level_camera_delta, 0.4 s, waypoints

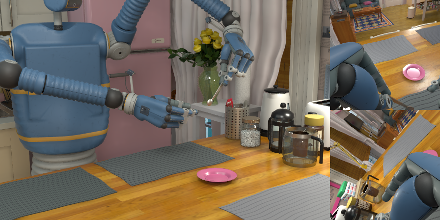R 94 420 1912, 88 14 44, 41 23 -88, 18, tips 27 44 198, 28 106 200, 11 70 119, -18 65 106. L 251 317 2010, -37 91 -20, -53 -3 85, 0, tips 26 -62 198, 30 -86 201, 11 -71 102, -18 -68 91. Camera 627, 0 22 98, 100 1 0

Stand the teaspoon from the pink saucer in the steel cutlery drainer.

R467501487500499500499t500500500i500500500m500500500r500500500 L538467581505523468500t501489496i502512496m500500500r500500500
